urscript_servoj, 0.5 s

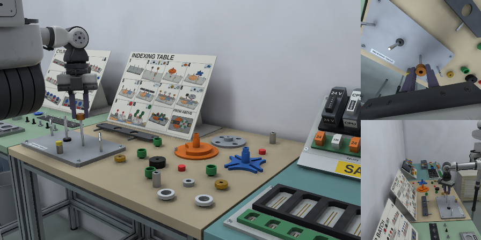R joints -95 104 92 108 72 87 120, 586 296 113, -7 -7 -100, 75 -66 0, 25. Torso joints 595. Base. Camera -24 -594 368, 75 61 -26, 63 -78 -2
servoj([-1.6648, 1.8197, 1.5973, 1.8817, 1.2551, 1.5220, 2.0944])
rq_move(198)
set_torso([0.595])
set_base([0.000, 0.000, 0.0000])

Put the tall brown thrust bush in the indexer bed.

servoj([-1.6638, 1.8088, 1.6105, 1.8857, 1.2698, 1.5110, 2.0925])
rq_move(219)
set_base([0.000, 0.000, 0.0001])
